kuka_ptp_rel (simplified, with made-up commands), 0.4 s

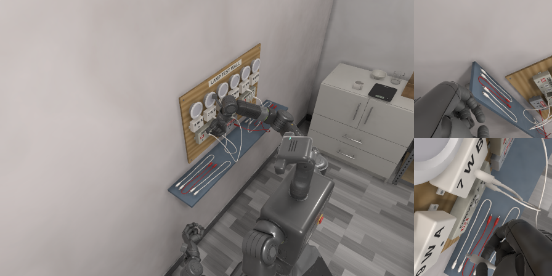R joints 89 41 -62 90 83 -95 148, 558 -160 1168, 35 74 -57, 7 -63 -77, 0, tips 19 38 106, 18 58 108, 7 46 63, -10 43 56, -22 41 51. L joints -27 37 21 130 100 -49 48, 318 201 1018, 6 -100 -5, -94 -8 32, 0, tips 17 -37 106, 19 -57 108, 6 -43 74, -10 -40 66, -22 -39 59. Torso joints 336. Base. Camera -164 656 2149, 49 -55 -68, -78 -63 -5

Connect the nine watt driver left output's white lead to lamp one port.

R: PTP_REL {A1 0.54, A2 -1.99, A3 0.72, A4 -5.33, A5 0.98, A6 -0.26, A7 0.53}
L: PTP_REL {A1 -0.05, A2 -0.02, A3 0.03, A4 0.05, A5 0.00, A6 0.01, A7 0.00}
